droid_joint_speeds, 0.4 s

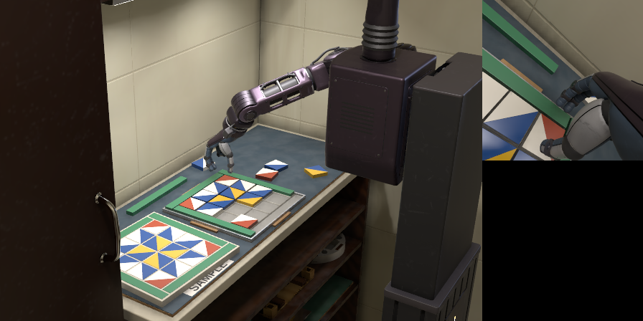R joints 68 46 -94 88 48 -53 61, 549 -206 65, -15 0 -99, 99 -5 -15, 45, tips 13 11 105, 20 68 105, 6 68 106, -8 34 55, -18 32 49. Torso joints 752. Base. Camera -461 1261 933, 49 -76 -43, -84 -55 1

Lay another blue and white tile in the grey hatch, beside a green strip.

[-0.23, 0.67, 0.10, 0.29, -0.33, 0.33, 0.14, 0.32, 0.000, -0.011, 0.000, 0.000, 0.010, 0.000, 0.000, 0.010, 0.000, 0.000, 0.000, 0.000, -0.001, 0.003, 0.003, 0.000, 0.000, 0.000, 0.000]
